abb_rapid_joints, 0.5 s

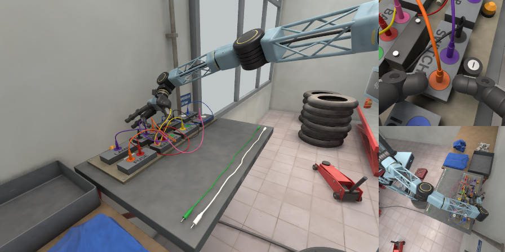R joints 34 94 57 33 -13 87 -24, 899 -107 52, -11 77 -62, 99 14 0, 28, tips 0 -28 157, 30 125 157, 0 23 160, -30 124 157. Torso joints 631. Base. Camera 416 526 378, 39 -84 -39, -91 -40 -5
MoveAbsJ [33.6,93.5,56.8,32.6,-13.3,86.9,-23.6], vmax, fine, tool0;
g_MoveTo 27.6;
Set_thumb [0.0,-28.3,157.3];
Set_index [30.3,124.5,156.9];
Set_middle [0.0,22.6,160.3];
Set_ring [-30.3,124.3,156.9];
Set_torso [631.4];
Set_base [0.0,0.0,0.0];

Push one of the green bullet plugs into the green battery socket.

MoveAbsJ [35.9,79.2,51.0,52.7,-24.8,71.8,-13.9], vmax, fine, tool0;
g_MoveTo 23.5;
Set_thumb [0.0,-25.3,158.3];
Set_index [30.3,124.7,156.7];
Set_middle [0.0,22.3,160.4];
Set_ring [-30.3,125.1,156.5];
